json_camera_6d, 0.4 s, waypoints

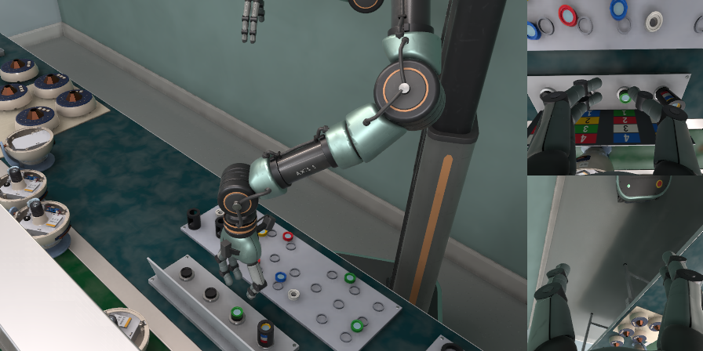R -24 -420 1581, 0 79 61, -23 59 -77, 126, tips 0 -75 146, 12 74 147, -12 74 147. L -42 211 1091, 0 80 60, 66 46 -60, 36, tips 0 27 145, 12 -26 147, -12 -26 147. Base. Camera 893, 1 -79 -61
{"right": {"position": [-0.024, -0.420, 1.581], "rotation": [0.973, 0.144, -0.183, -0.233, 0.591, -0.772], "gripper": 0.126, "thumb": [0.000, -0.075, 0.146], "index": [0.012, 0.074, 0.147], "middle": [-0.012, 0.074, 0.147]}, "left": {"position": [-0.042, 0.211, 1.091], "rotation": [0.754, -0.394, 0.526, 0.657, 0.456, -0.601], "gripper": 0.036, "thumb": [0.000, 0.027, 0.145], "index": [0.012, -0.026, 0.147], "middle": [-0.012, -0.026, 0.147]}, "base": [0.000, 0.000, 0.000]}

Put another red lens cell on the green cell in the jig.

{"right": {"position": [-0.024, -0.420, 1.582], "rotation": [0.973, 0.145, -0.182, -0.233, 0.590, -0.773], "gripper": 0.126, "thumb": [0.000, -0.075, 0.146], "index": [0.012, 0.074, 0.147], "middle": [-0.012, 0.074, 0.147]}, "left": {"position": [-0.020, 0.169, 1.182], "rotation": [0.364, -0.563, 0.742, 0.932, 0.219, -0.290], "gripper": 0.037, "thumb": [0.000, 0.027, 0.145], "index": [0.012, -0.026, 0.147], "middle": [-0.012, -0.027, 0.147]}, "base": [0.000, 0.000, 0.000]}
